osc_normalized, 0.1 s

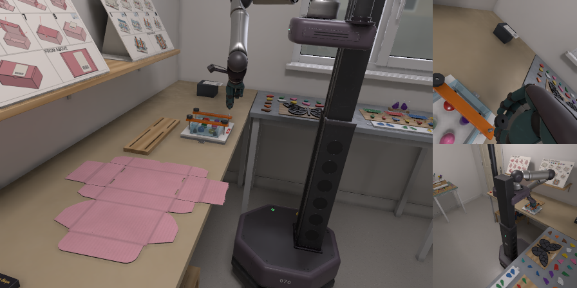R 358 -1 898, 0 0 -100, 13 -99 0, 18, tips 15 28 124, 25 61 125, 6 61 125, -10 42 56, -22 42 51. Base. Camera 188 1274 1294, 15 -90 -42, -98 -20 7

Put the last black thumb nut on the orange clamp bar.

[-0.002, 0.001, -0.015, 0.000, 0.000, 0.000, 0.93, 0.000, 0.000, 0.000, 0.000, 0.000, 0.000, 0.000, 0.000, 0.000, 0.000, 0.000, 0.000, 0.000, 0.000, 0.000, 0.000, 0.000, 0.000]
